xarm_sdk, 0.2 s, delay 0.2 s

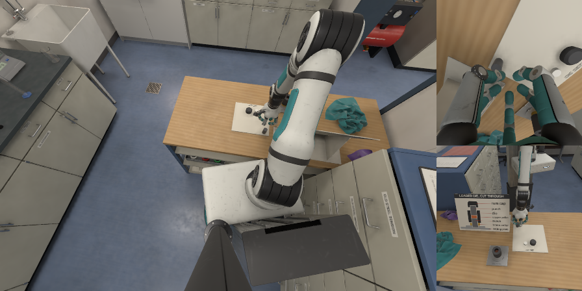R 484 -198 102, -1 -5 -100, 75 -66 3, 32, tips 0 -25 145, 23 -8 144, 14 19 145, -14 19 144, -23 -7 144. Base. Camera 1 178 934, 40 -6 -92, -15 -99 0
arm.set_servo_cartesian([483.7, -198.0, 102.3, 178.4, 2.7, 48.4])
arm.set_gripper_position(171)
arm.move_thumb(0.0, -25.0, 145.1)
arm.move_index(23.2, -7.5, 144.3)
arm.move_middle(14.0, 18.6, 144.6)
arm.move_ring(-13.6, 18.9, 144.5)
arm.move_little(-22.9, -7.4, 144.3)
base.move(0.0, 0.0, 0.0)

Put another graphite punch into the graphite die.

arm.set_servo_cartesian([450.0, -194.1, 77.4, 178.6, 2.6, 48.2])
arm.set_gripper_position(214)
arm.move_thumb(0.0, -27.3, 146.5)
arm.move_index(27.6, -8.7, 146.7)
arm.move_middle(16.3, 22.8, 147.4)
arm.move_ring(-16.2, 22.8, 146.8)
arm.move_little(-27.4, -8.4, 146.7)
base.move(-0.1, 0.0, 0.0)
